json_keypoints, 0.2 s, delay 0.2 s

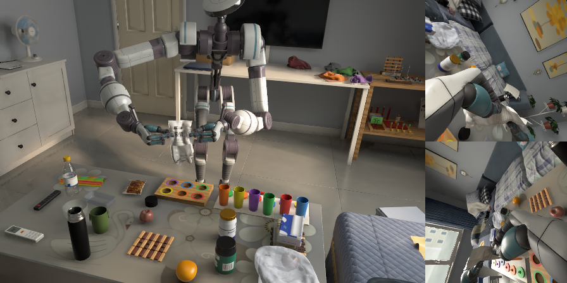R 726 -266 360, 1 100 1, 93 -1 -37, 0, tips 18 50 153, 26 64 155, 9 56 79. L 725 -160 364, 20 -98 -4, -95 -21 23, 0, tips 21 -49 154, 25 -66 156, 9 -56 79. Camera 2145 -167 967, -91 7 -41, 6 100 3
{"right": {"points": [724.4, -385.7, 359.4, 716.5, -265.7, 364.1, 735.1, -265.8, 356.7], "thumb": [18.0, 49.7, 153.0], "index": [25.8, 63.7, 154.9], "middle": [8.7, 55.7, 78.9]}, "left": {"points": [701.4, -42.8, 368.7, 716.0, -162.3, 366.1, 735.0, -158.2, 361.4], "thumb": [21.0, -48.9, 154.2], "index": [25.0, -66.2, 155.6], "middle": [8.9, -55.7, 78.9]}}

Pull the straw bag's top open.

{"right": {"points": [727.7, -385.9, 360.9, 718.3, -266.0, 365.7, 736.7, -265.9, 357.2], "thumb": [25.3, 83.9, 137.2], "index": [31.8, 27.9, 136.5], "middle": [8.7, 55.4, 79.0]}, "left": {"points": [701.5, -42.8, 368.5, 716.1, -162.3, 365.8, 735.1, -158.2, 361.1], "thumb": [25.2, -85.7, 137.3], "index": [31.6, -30.2, 137.7], "middle": [8.9, -55.5, 78.7]}}
